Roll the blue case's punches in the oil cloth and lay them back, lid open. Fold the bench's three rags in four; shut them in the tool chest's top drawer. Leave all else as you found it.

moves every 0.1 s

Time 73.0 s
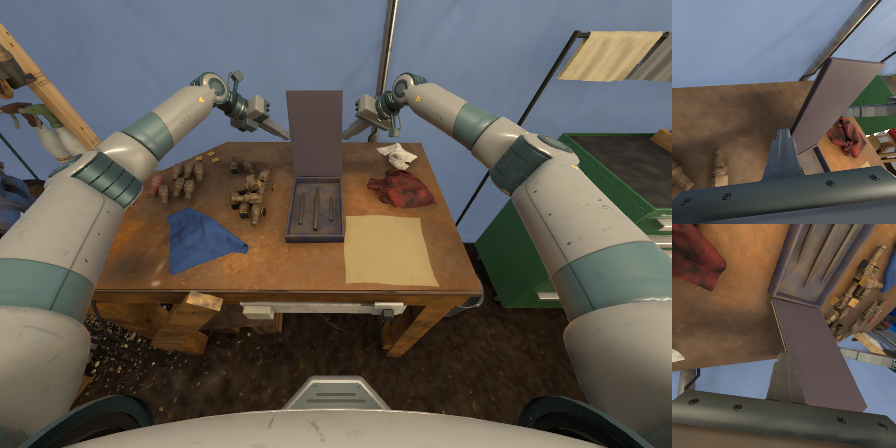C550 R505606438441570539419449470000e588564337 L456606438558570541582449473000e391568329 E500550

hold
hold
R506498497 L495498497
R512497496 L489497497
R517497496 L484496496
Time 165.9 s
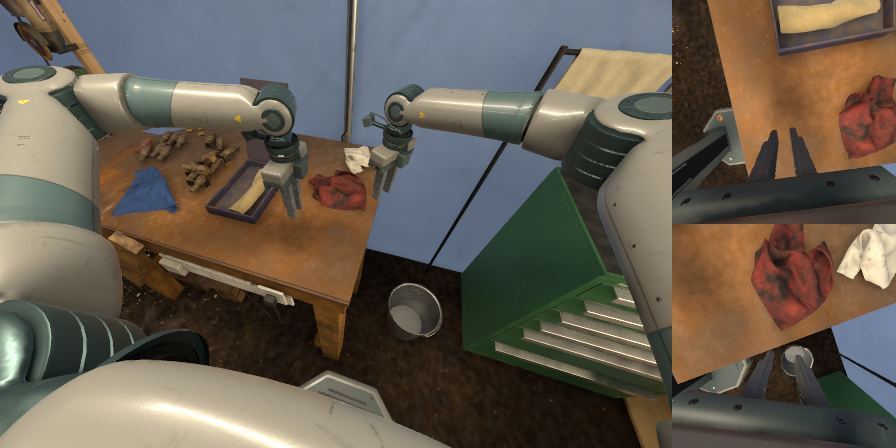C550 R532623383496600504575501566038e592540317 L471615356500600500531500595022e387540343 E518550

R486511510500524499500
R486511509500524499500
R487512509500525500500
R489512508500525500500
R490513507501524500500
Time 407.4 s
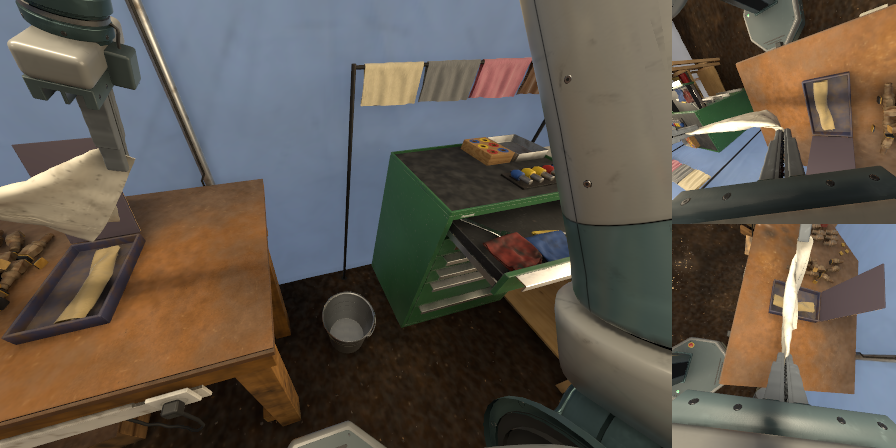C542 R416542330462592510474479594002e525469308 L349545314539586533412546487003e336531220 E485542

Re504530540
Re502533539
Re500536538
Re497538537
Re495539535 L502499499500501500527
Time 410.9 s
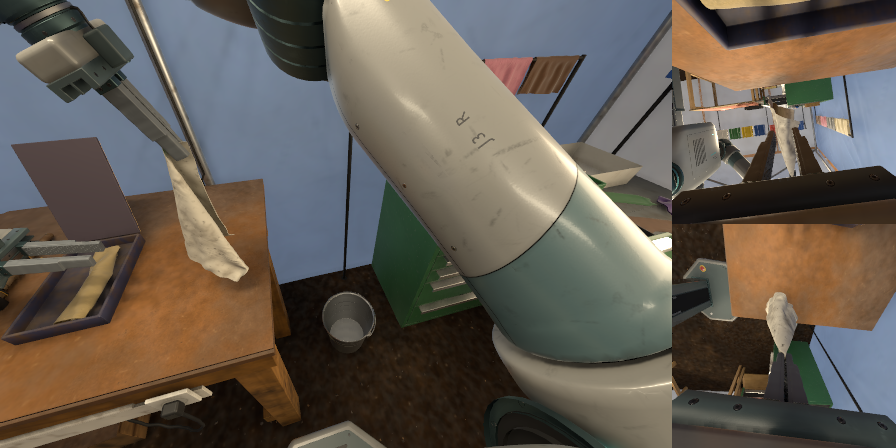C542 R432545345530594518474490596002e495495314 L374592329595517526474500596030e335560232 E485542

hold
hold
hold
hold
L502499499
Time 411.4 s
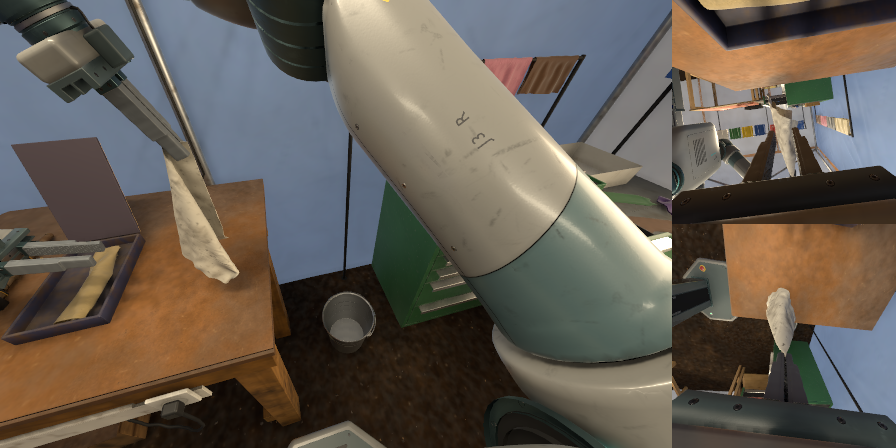C542 R432545345530593518474489596002e495495314 L374593329595517526474500596030e335560232 E485542

hold
hold
L502499500
hold
hold
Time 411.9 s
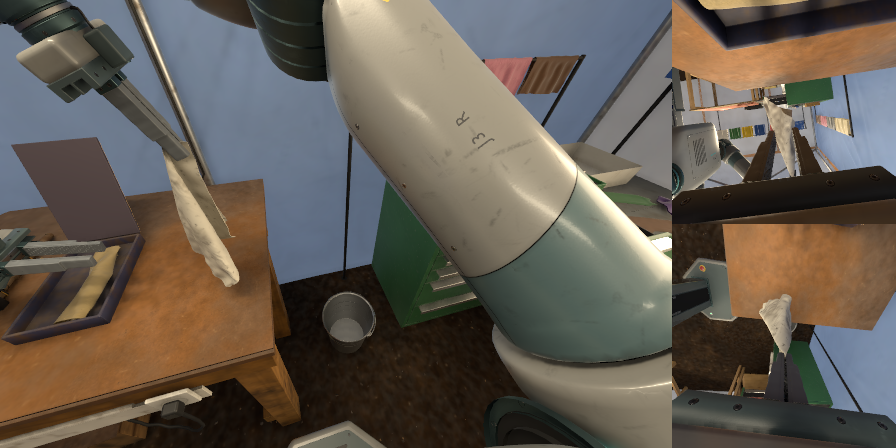C542 R432545345530593519474489596002e495495315 L375593329595517526474500596030e335560232 E485542

hold
hold
hold
hold
hold
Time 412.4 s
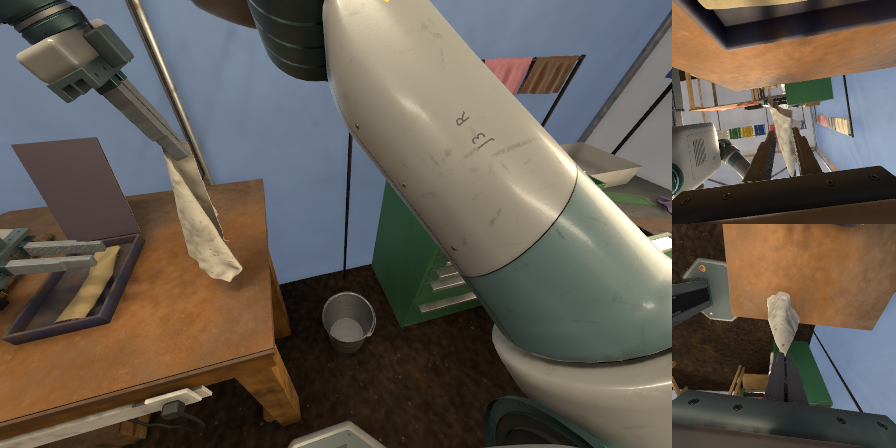C542 R432545345530593519474489596002e495495315 L375593329595517526474500596030e335560232 E485542

hold
hold
hold
hold
hold
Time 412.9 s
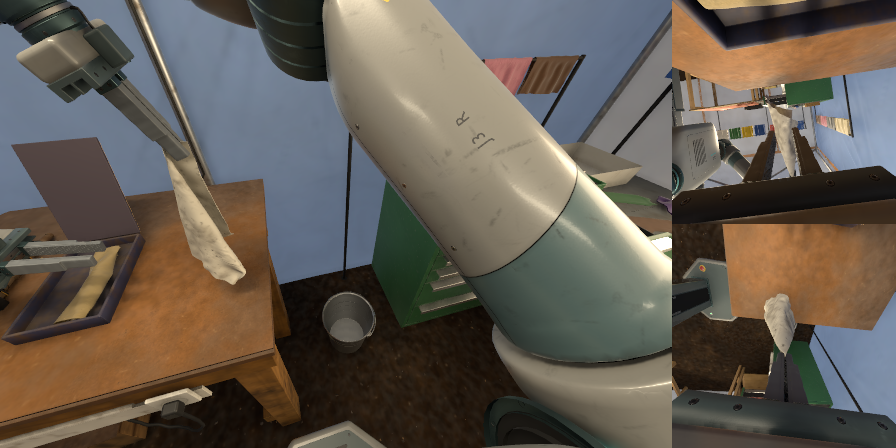C542 R432545345530593518474489596002e495495315 L375593329595517526474500596030e335560232 E485542

hold
hold
hold
hold
hold
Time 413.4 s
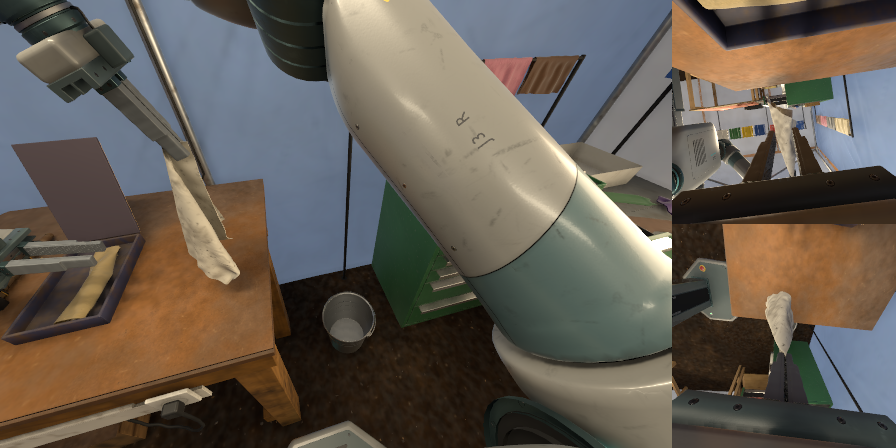C542 R432545345530593518474489596002e495495315 L375593329595517526474500596030e335560232 E485542

hold
hold
hold
hold
hold
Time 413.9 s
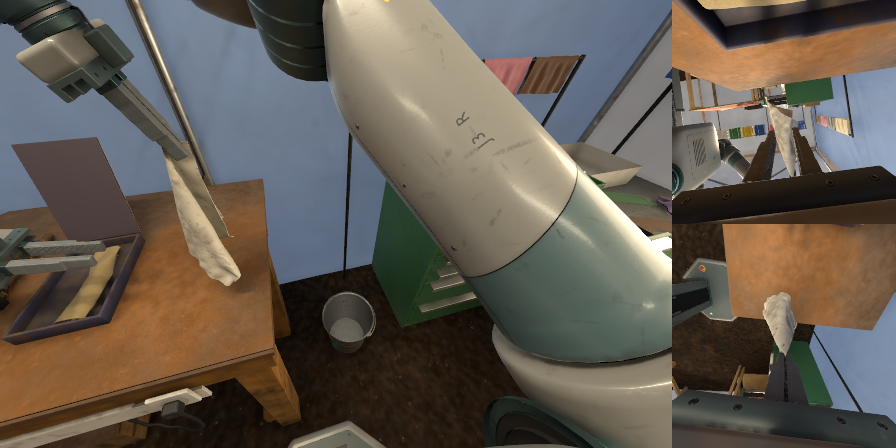C542 R432545345530593518474489596002e495495315 L375593329595517526474500596030e335560232 E485542

hold
hold
hold
hold
hold
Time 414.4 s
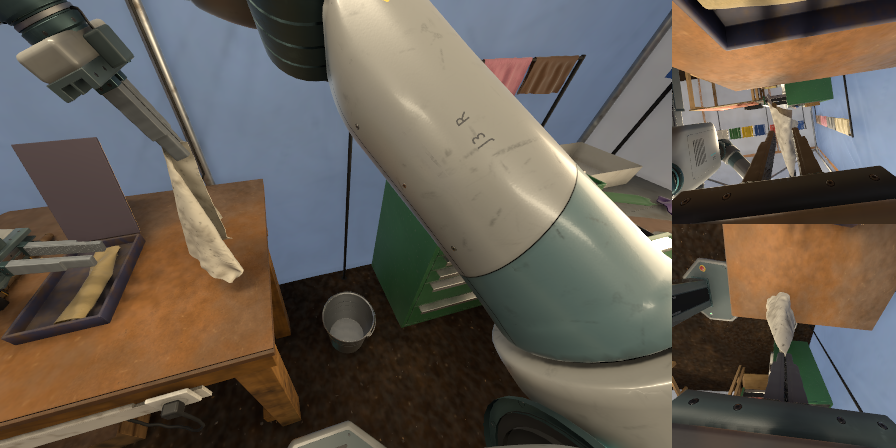C542 R432545345530593519474489596002e495495315 L375593329595517526474500596030e335560232 E485542

hold
hold
hold
hold
hold
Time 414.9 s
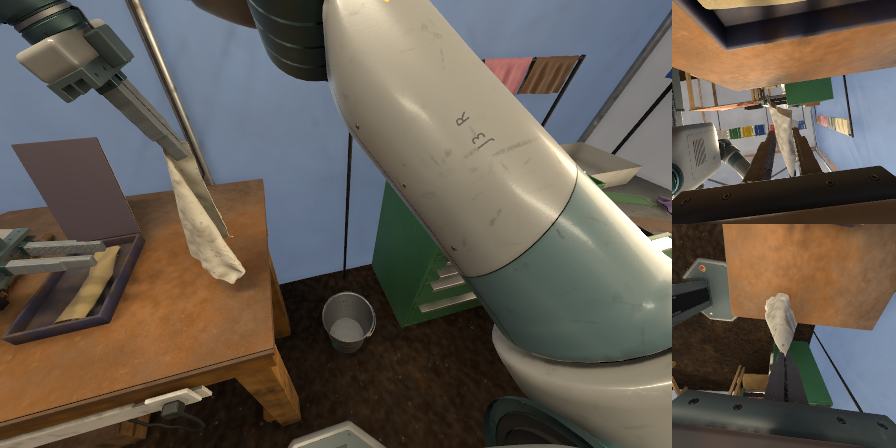C542 R432545345530593518474489596002e495495315 L375593329595517526474500596030e335560232 E485542

hold
R502499499500497500500
R502499499500493500500
R502499499500487500500
R502499499500482500500
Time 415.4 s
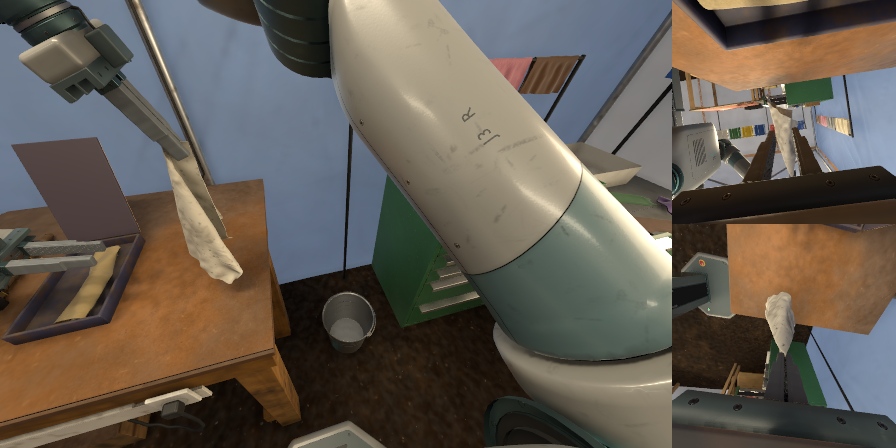C542 R432545345529593521466490594002e496494315 L375593329595517526474500596030e335560232 E485542

R501499499500479500500
R501499499500478500500
R501499499500477500500
R501499498499477500500
R501499498500477500500
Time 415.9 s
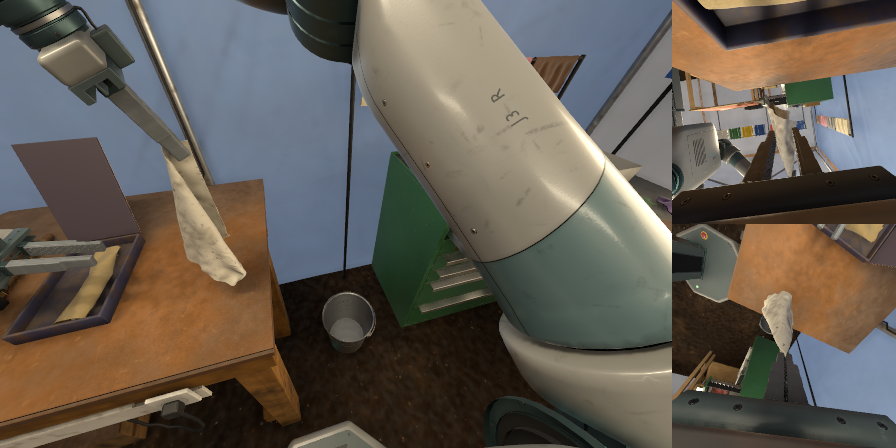C542 R432545345522593528440490580002e502492318 L375593329595517526474500596030e335560232 E485542

R500499498499477500500
R500499498500478500500
R500499498500478500500
R500499498500477500500
R500499499500477500500
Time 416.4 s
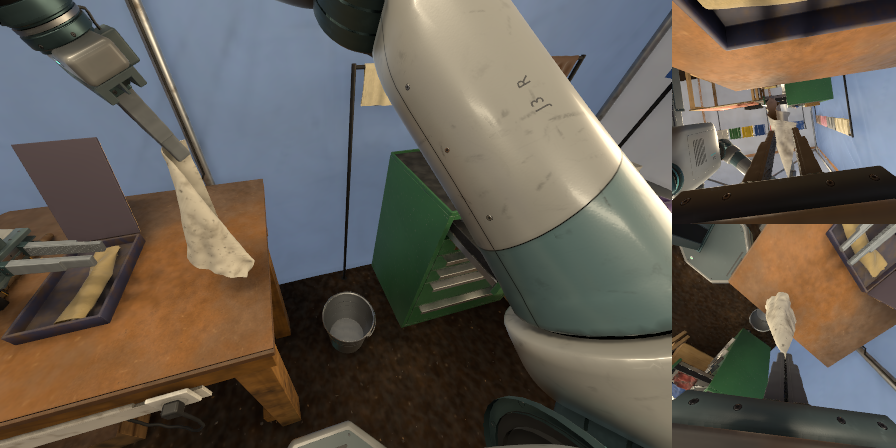C542 R431545345513593534419490558002e508490321 L375593329595517526474500596030e335560232 E485542

R500499499499477501500
R500499499499477500500
R501499499500477500500
R501499498500477500500
R500499499500478501500
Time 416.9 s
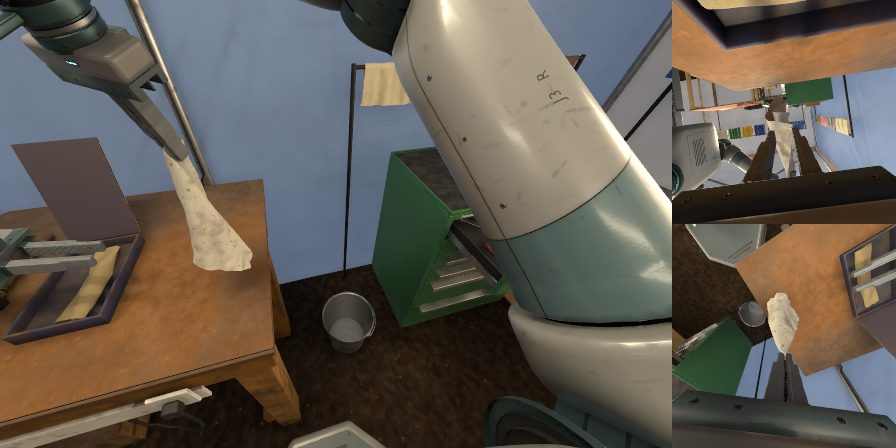C542 R431545345502593536405490531002e514491325 L374593329595517526474500596030e335560232 E485542

R500499498500478500500
R500499499500478500500
R500499498500477500500
R500499498500477500500e514505510
R500499498500477501500
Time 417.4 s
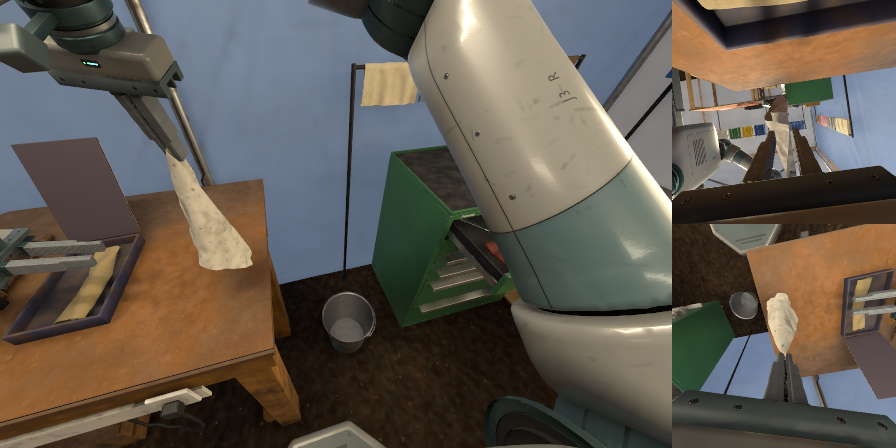C542 R430545344491593534401490502002e520492329 L374593329595517526474500596030e335560232 E485542

R501499498500477500500
R501499499500477500500
R500499499500477500500
R500499499500477500500
R500499499500478500500
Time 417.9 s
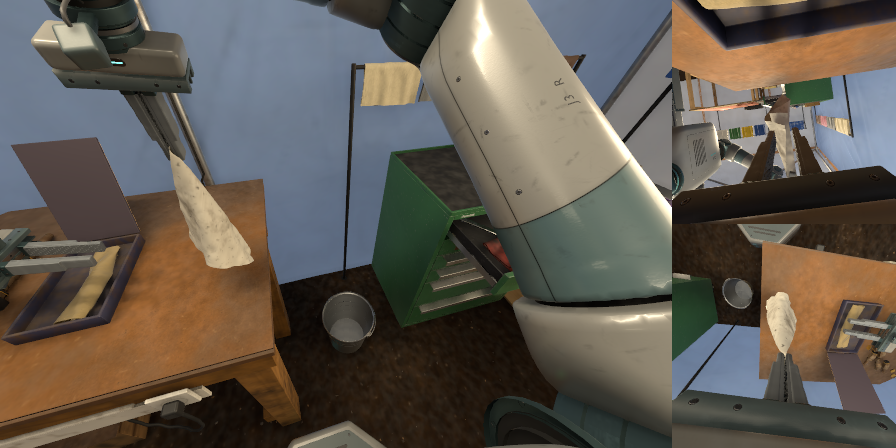C542 R430545344481593530405490472002e526495333 L374593329595517526474500596030e335560232 E485542

R500499499500478500500
R500499499500477500500
R500498498500477501500
R500499498499477500500
R501499498499477500500
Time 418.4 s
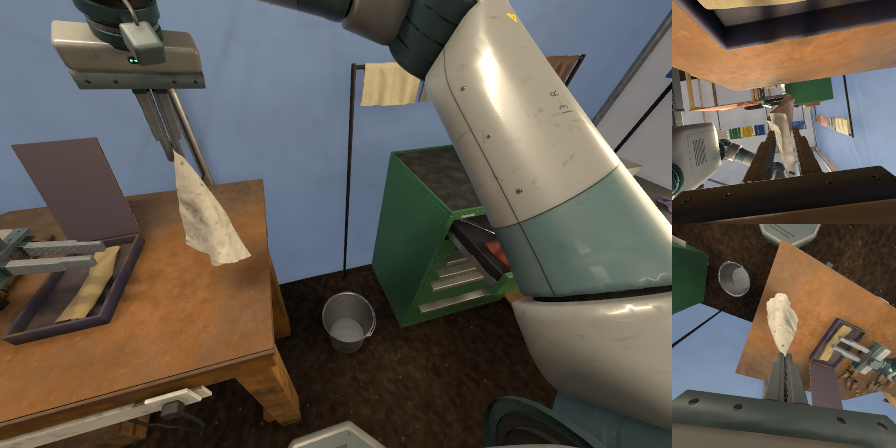C542 R429545344474593524416490447002e530499338 L374593329595517526474500596030e335560232 E485542

R501499499500477500500
R500499498500477501500
R500499498500478501500
R500499498500478500500
R500499499500478500500
